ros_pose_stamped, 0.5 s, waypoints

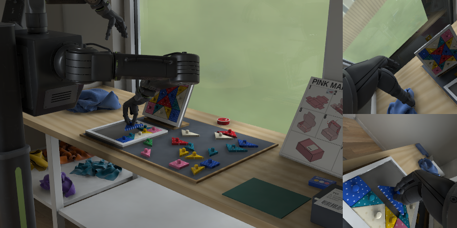R 417 -4 65, 0 1 -100, -16 99 1, 6, tips 13 30 105, 20 48 106, 6 49 106, -9 35 48, -18 35 44. L 529 209 364, 0 0 -100, -100 0 0, 81, tips 13 10 103, 18 -89 104, 3 -90 105, -11 -90 102, -24 -88 86. Base. Camera -681 -1322 624, 68 68 -29, 71 -71 0
right_pose: {position: {x: 0.4174, y: -0.0038, z: 0.0648}, orientation: {x: 0.081, y: -0.997, z: -0.004, w: 0.000}}
right_gripper: {position: 0.0058}
right_thumb: {thumb_x: 0.0127, thumb_y: 0.0301, thumb_z: 0.1048}
right_index: {index_x: 0.0201, index_y: 0.0480, index_z: 0.1057}
right_middle: {middle_x: 0.0055, middle_y: 0.0492, middle_z: 0.1056}
right_ring: {ring_x: -0.0087, ring_y: 0.0352, ring_z: 0.0481}
right_little: {little_x: -0.0181, little_y: 0.0348, little_z: 0.0438}
left_pose: {position: {x: 0.5288, y: 0.2094, z: 0.3642}, orientation: {x: 0.707, y: -0.707, z: 0.000, w: 0.001}}
left_gripper: {position: 0.0806}
left_thumb: {thumb_x: 0.0126, thumb_y: 0.0103, thumb_z: 0.1033}
left_index: {index_x: 0.0177, index_y: -0.0890, index_z: 0.1043}
left_middle: {middle_x: 0.0033, middle_y: -0.0895, middle_z: 0.1052}
left_ring: {ring_x: -0.0105, ring_y: -0.0901, ring_z: 0.1021}
left_little: {little_x: -0.0237, little_y: -0.0879, little_z: 0.0857}
base: {forward: 0.0000, left: 0.0000, turn_left: 0.000}

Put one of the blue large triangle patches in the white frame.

right_pose: {position: {x: 0.4161, y: -0.0076, z: 0.0408}, orientation: {x: 0.099, y: -0.995, z: -0.004, w: 0.001}}
right_gripper: {position: 0.0000}
right_thumb: {thumb_x: 0.0131, thumb_y: 0.0388, thumb_z: 0.1016}
right_index: {index_x: 0.0192, index_y: 0.0443, index_z: 0.1044}
right_middle: {middle_x: 0.0053, middle_y: 0.0448, middle_z: 0.1037}
right_ring: {ring_x: -0.0089, ring_y: 0.0354, ring_z: 0.0480}
right_little: {little_x: -0.0176, little_y: 0.0343, little_z: 0.0440}
left_pose: {position: {x: 0.5290, y: 0.2095, z: 0.3641}, orientation: {x: 0.707, y: -0.707, z: 0.000, w: 0.000}}
base: {forward: -0.0002, left: 0.0001, turn_left: 0.000}
